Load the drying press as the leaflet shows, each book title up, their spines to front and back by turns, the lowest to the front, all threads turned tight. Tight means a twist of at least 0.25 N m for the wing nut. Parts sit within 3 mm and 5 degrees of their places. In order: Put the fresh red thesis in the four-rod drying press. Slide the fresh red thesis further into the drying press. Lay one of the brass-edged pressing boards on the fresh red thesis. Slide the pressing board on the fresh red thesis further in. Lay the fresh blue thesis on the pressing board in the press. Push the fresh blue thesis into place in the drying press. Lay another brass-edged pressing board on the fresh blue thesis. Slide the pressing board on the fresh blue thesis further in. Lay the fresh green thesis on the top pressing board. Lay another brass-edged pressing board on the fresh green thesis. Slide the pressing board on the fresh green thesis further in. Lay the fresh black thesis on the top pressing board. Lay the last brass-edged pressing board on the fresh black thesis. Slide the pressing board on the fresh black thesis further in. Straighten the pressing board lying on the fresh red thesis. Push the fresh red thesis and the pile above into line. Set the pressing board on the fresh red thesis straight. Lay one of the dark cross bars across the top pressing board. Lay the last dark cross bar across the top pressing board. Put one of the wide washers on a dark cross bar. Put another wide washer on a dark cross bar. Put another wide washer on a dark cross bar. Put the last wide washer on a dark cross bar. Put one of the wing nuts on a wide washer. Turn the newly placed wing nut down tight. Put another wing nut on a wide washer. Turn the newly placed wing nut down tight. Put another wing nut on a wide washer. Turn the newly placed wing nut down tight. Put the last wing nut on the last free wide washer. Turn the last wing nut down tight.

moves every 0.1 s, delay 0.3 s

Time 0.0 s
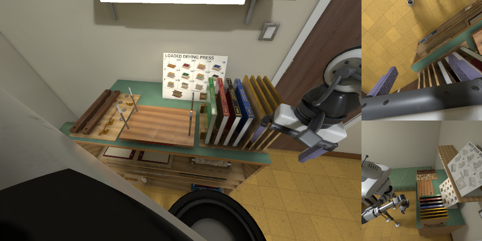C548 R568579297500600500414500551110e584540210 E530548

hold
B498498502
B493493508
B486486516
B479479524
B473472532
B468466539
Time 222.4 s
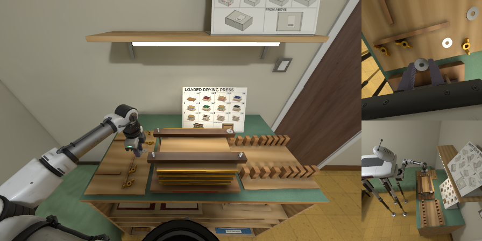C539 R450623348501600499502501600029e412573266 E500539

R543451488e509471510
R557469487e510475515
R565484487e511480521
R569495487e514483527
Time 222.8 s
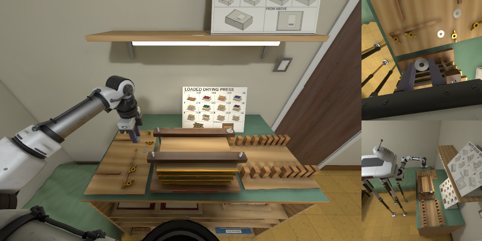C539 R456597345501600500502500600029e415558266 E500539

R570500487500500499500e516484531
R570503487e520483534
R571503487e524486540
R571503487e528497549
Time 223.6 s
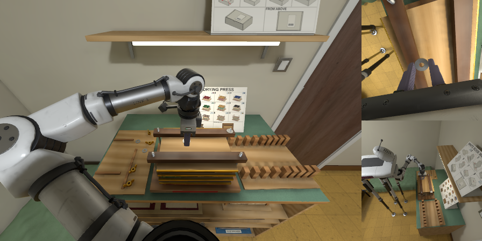C539 R510591334500600499502501600029e429544290 E500539

R570503488e556501546
R567505491e557502540
R560506495e555509535
R547506497e544511526
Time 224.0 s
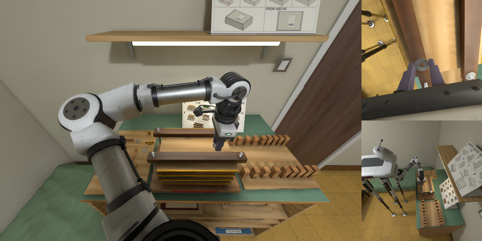C539 R539592329500600499502501600029e447544312 E500539

R532506499e530508516
R516503501501500499500
hold
hold
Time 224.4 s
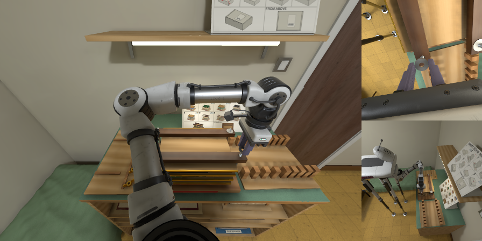C539 R561594326500600499502501600029e469547326 E500539

hold
R500500500
R499501500
R497502500
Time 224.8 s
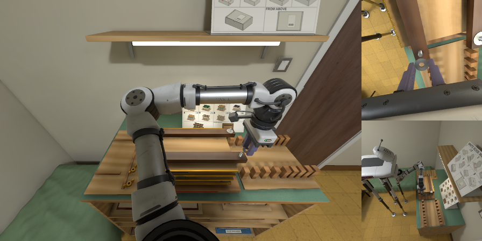C539 R563595327501600500502500600029e473547328 E500539

R495503500
R494503500
R495503500
R495503500
R496504500
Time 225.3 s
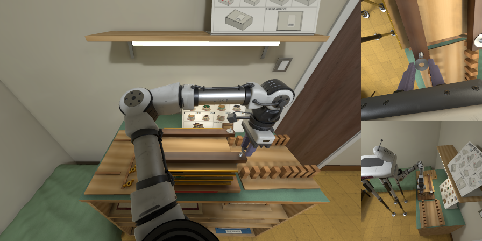C539 R562596327501600500502500600029e472548328 E500539

R497505500
R498505500
R499506500
R500506500
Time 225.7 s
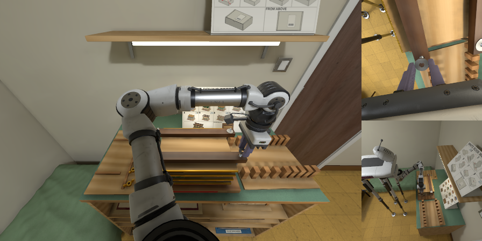C539 R560597327501600500502500600029e470549328 E500539

R500506500
R500506500
R500506500
R500506500
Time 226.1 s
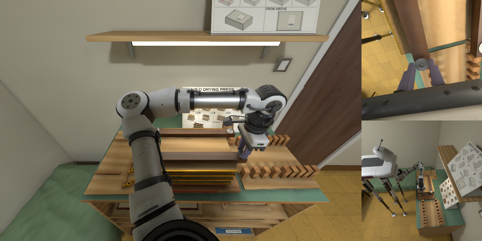C539 R560600327501600500502500600029e469550328 E500539

R500506500
R500506500
R500506500
R500505500
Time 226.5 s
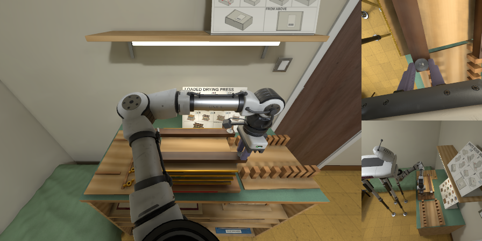C539 R560602327501600500502500600029e469551328 E500539

hold
hold
R500500500
hold
hold
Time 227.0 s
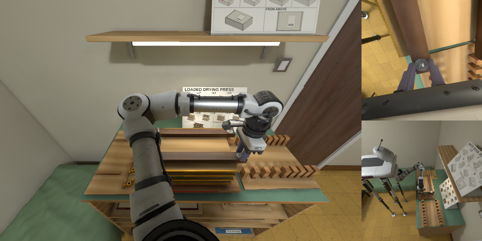C539 R560604327501600499502501600029e469552329 E500539

hold
R500500500500500500510
R500500500500500500509
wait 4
R500496500
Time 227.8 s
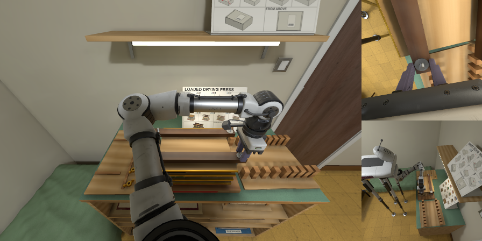C539 R560604327501600500502500600038e469552329 E500539

R500486501
R493477503
R476474509
R457478516e463497481
R443486521e452505476
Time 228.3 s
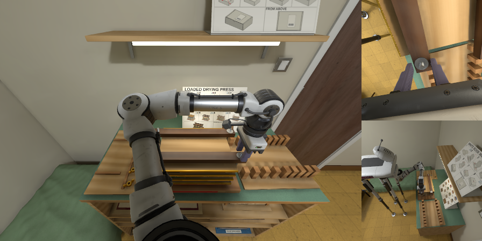C539 R560601327501600500502500600038e469552328 E500539

R437493523e449513473
R435497524e451511468
R435498524e455498461
R435497524500500501500e460498461
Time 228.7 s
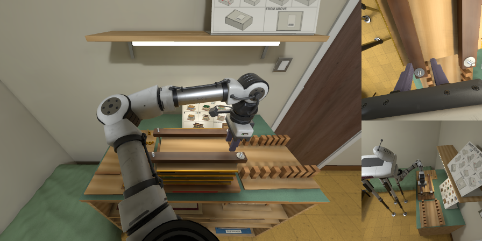C539 R545593332501600500502500600038e456551322 E500539

R435497524e465498461
R435499524e471497462
R434500524e475499465
R435500524e479503470
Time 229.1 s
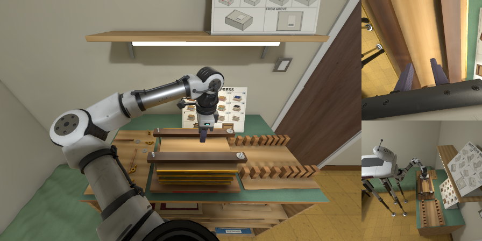C539 R519592342502600500502500600038e437553307 E500539

R435500524e485495472
R435501524e488495475
R435501524500500501500e491501483
R435502524e492508489
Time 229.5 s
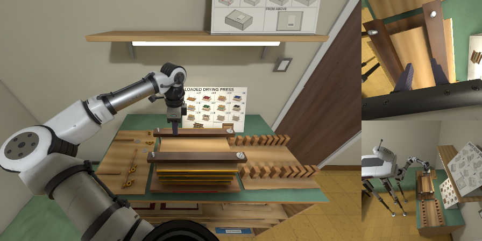C539 R492591352502600500502500600038e426554293 E500539

R437506526500500501503e495509496
R441516528e497513502
R448528530e499518508
R458542531e501522513
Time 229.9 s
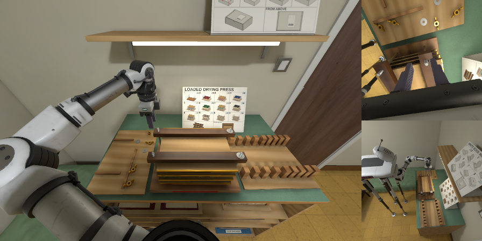C539 R466591362501600499502501600038e422554285 E500539

R468552531e503525517
R475557530e504529517
R479558527e505530517
R485558521e505529515
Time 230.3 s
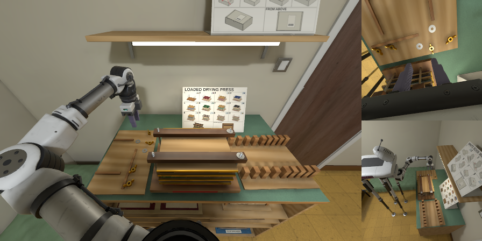C539 R444602373501600499502501600041e422560287 E500539

R491553515e504526510
R497541509
R500527505
R501513502
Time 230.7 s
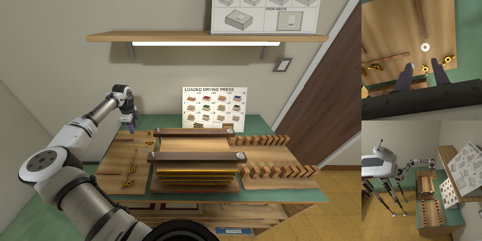C539 R434624383501600499502501600041e423572294 E500539

hold
R501500500
hold
R500501500
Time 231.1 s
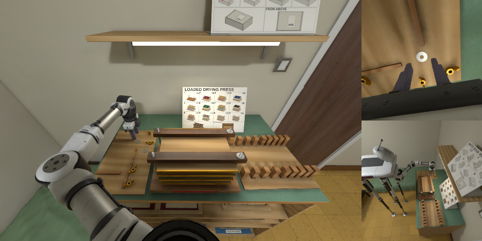C539 R433637386501600499502501600041e424578296 E500539

R500508500
R501518500
R501525500
R501525500
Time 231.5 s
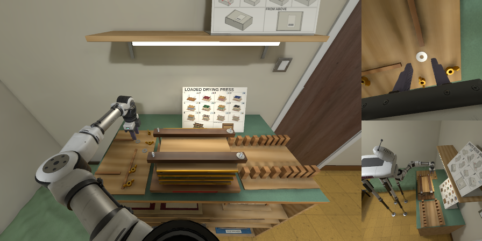C539 R433637386501600500502500600041e424578296 E500539

R500520499
R500514500e500503499
R500507500e500499500
Re500499500
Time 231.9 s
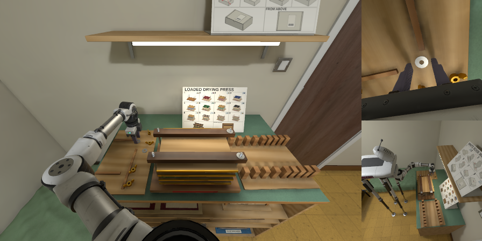C539 R434647386501600499502501600041e424583296 E500539

hold
R500502500499501500493
hold
hold
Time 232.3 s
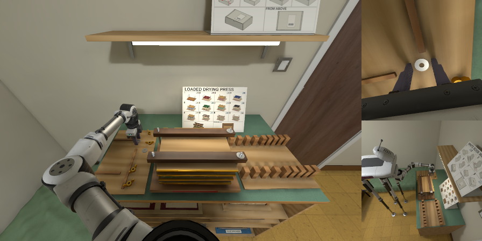C539 R434648386501600500502500600041e424583296 E500539

R501502500500500500500
R500502499500500500493
hold
R500502499499500500493
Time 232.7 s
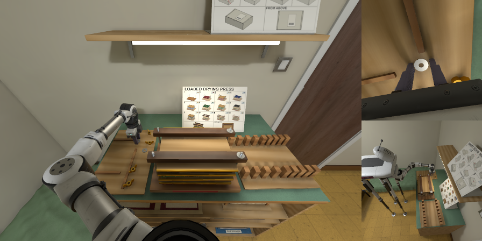C539 R434648386501600500503500600034e424583296 E500539

hold
R500502500499500500493
R500502500
hold
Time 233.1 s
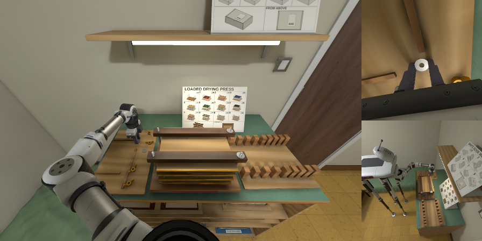C539 R434648386501600500502500600027e424583296 E500539

R500502500500500500500
hold
R500501500
R500492500
R500480500
R500461498
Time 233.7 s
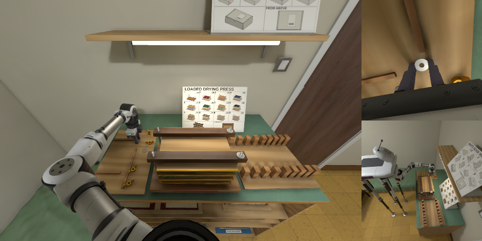C539 R434648386501600500502500600027e424583296 E500539

R500448495e497472494
R502438492e497468494
R505435491e499466495
R514437488e500468494
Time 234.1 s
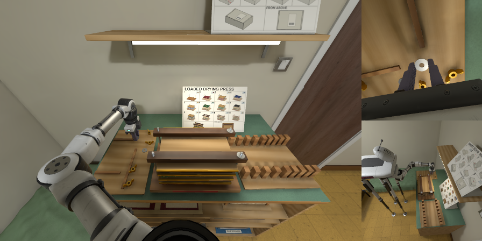C539 R434638385501600500503500600027e424580296 E500539

R525440486e501469493
R536446484e502473494
R544452483e504475497
R551464479e504479497
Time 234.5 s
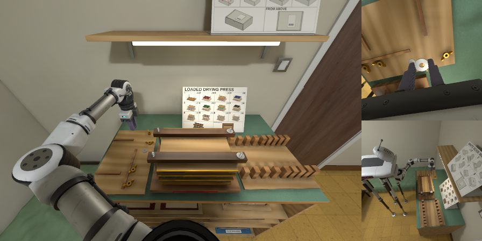C539 R438613381501600500503500600027e423567293 E500539

R555475475e503484497
R554489473e501491497
R551500473e500496498
R541507477e499500499
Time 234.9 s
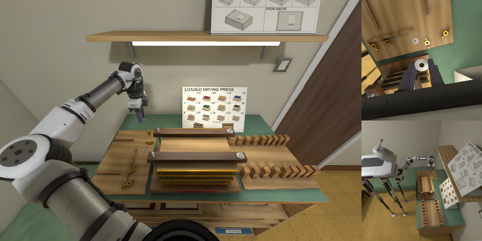C539 R456595373500600500503500600027e424557291 E500539

R529507483e500500500
R516504491
R507502496
hold
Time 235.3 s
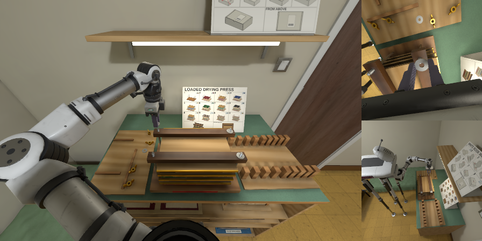C539 R474594363500600500503500600027e425554290 E500539

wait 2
R499501501
R497502501
R496503502
R495503502
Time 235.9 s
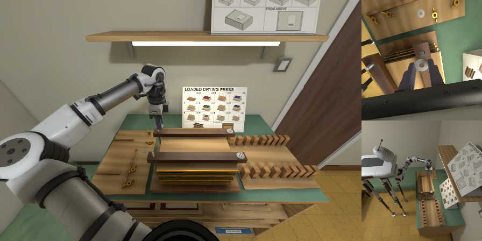C539 R477595361501600499503501600027e425554290 E500539

R495503502
R495504501
R495504501
R497504501
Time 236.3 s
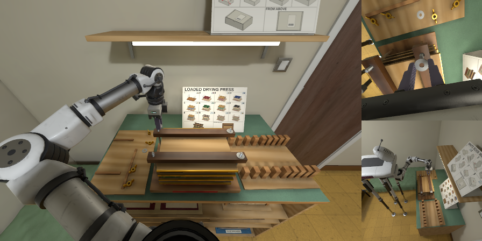C539 R476596362501600499503501600027e424555290 E500539

R498505501
R500506500
R500506500
R500506500
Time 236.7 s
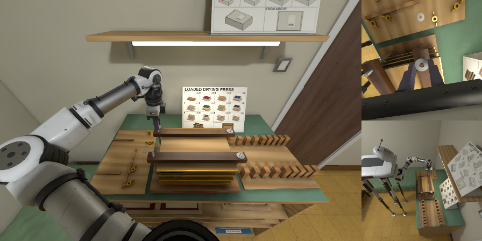C539 R474597362501600499503501600027e424556289 E500539

R500506500
R500506500
R500506500
R500506500
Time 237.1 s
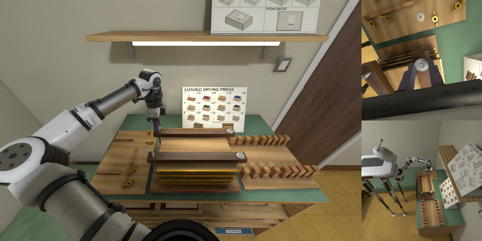C539 R474600362501600499503501600027e423558290 E500539

R500506500
R500506500
R500506500
hold
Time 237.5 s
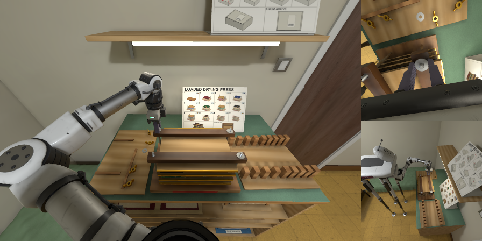C539 R474602362501600499503501600027e423559289 E500539

hold
R500500500500500500500
hold
hold
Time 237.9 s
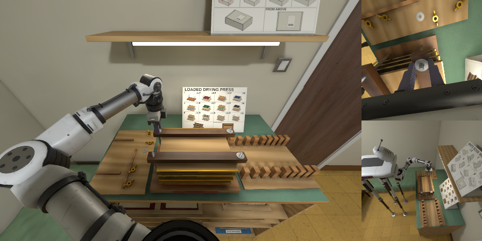C539 R474604363501600500503500600027e423560290 E500539

hold
R500501500500500500511
hold
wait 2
R500498500
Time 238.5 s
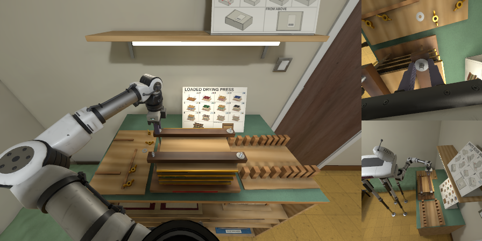C539 R474604362501600500503500600027e423560289 E500539

R500490500
R496480501
R483473503
R467476506e498490491
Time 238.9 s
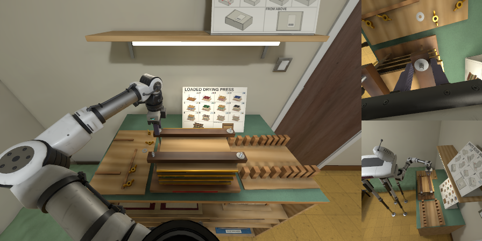C539 R474603362501600500503500600038e423560289 E500539

R453494509e494499488
R448515510e491512488
R454537508e490522490
R465552506e491528493
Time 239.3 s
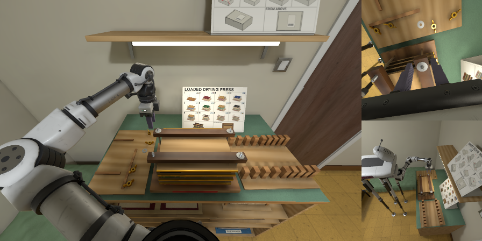C539 R465594364501600500503500600038e423557288 E500539

R477560504500501500500e492531494
R486561503e494529495
R496557502
R504551501
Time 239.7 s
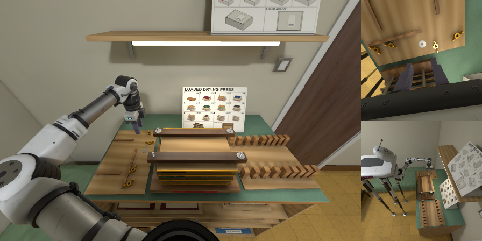C539 R448610367501600499503501600038e419564283 E500539

R507538500
R507526500
R504512500
hold
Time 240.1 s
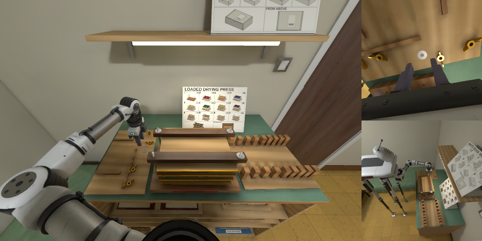C539 R447632368501600499503501600038e417576283 E500539

R500500500
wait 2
R500506500
R500516499e500503500
R500524499e500509499
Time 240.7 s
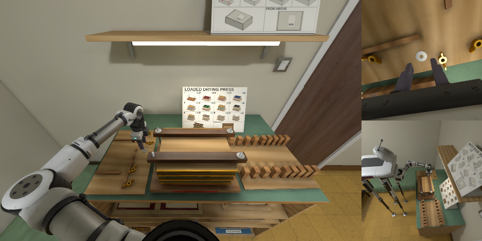C539 R449637368501600500503500600038e417580283 E500539

R500525500e500510499
R500521500e501512501
R500515500e500508499
R500508500
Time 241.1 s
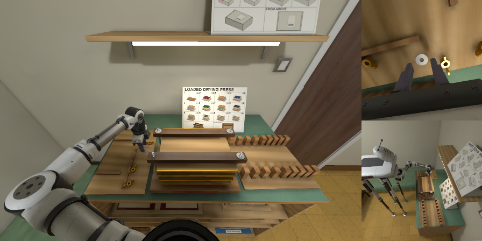C539 R449644368501600499503501600038e417582283 E500539

hold
R500502500500500500503
R500502500499500500493
hold
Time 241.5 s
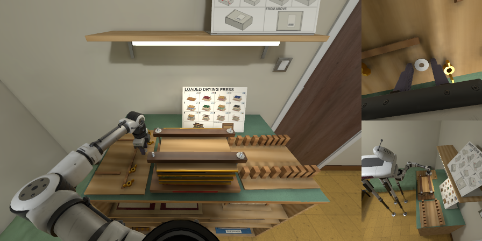C539 R448649368501600500503500600038e418585283 E500539

R500502500500500500500
R500502501500500500493
hold
R500502500499500500493
hold
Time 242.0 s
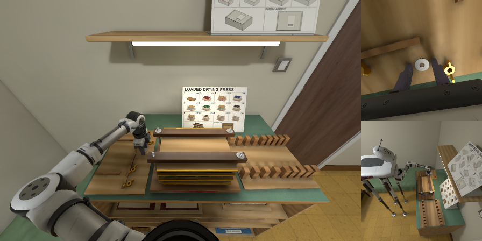C539 R448649368501600499503500600041e418585283 E500539

hold
R500502500500500500493
hold
R500502499500500500493
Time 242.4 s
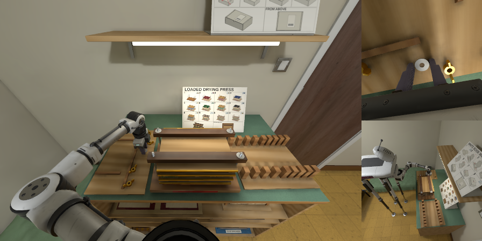C539 R448649368501600500503500600029e418585283 E500539

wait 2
R500500500
R500489500
R500475500
R498456500e499477500
